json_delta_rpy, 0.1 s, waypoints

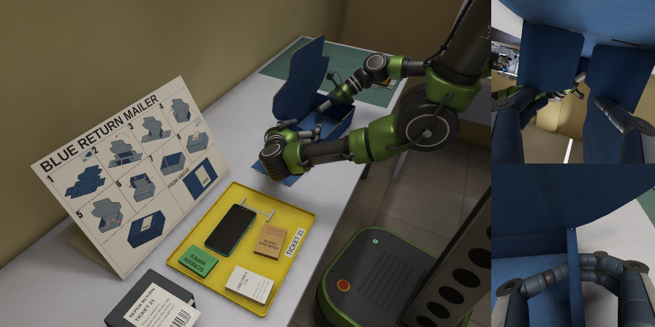R 503 -100 25, 65 2 -76, 7 -100 4, 4, tips 0 -9 125, 12 12 128, -12 12 128. L 433 107 86, -3 -99 -12, 99 -1 -12, 69, tips 0 41 145, 12 -45 147, -12 -45 147. Base. Camera 13 850 667, 50 -56 -66, -74 -67 1

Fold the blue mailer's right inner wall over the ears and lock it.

{"right": {"position": {"x": -1.5, "y": 0.2, "z": -24.8}, "rotation": {"roll": -0.3, "pitch": 0.4, "yaw": 0.2}, "grip": 0.00, "thumb": {"thumb_x": 0.0, "thumb_y": 1.8, "thumb_z": 0.1}, "index": {"index_x": 0.0, "index_y": -2.9, "index_z": 0.0}, "middle": {"middle_x": 0.0, "middle_y": -3.0, "middle_z": 0.0}}, "left": {"position": {"x": -1.3, "y": -0.9, "z": -9.9}, "rotation": {"roll": 0.3, "pitch": 1.0, "yaw": -0.1}, "grip": 0.59, "thumb": {"thumb_x": 0.0, "thumb_y": 5.3, "thumb_z": 0.7}, "index": {"index_x": 0.0, "index_y": -0.8, "index_z": 0.0}, "middle": {"middle_x": 0.0, "middle_y": -0.1, "middle_z": 0.0}}, "base": {"forward": 0.2, "left": -0.2, "turn_left": 0.0}}
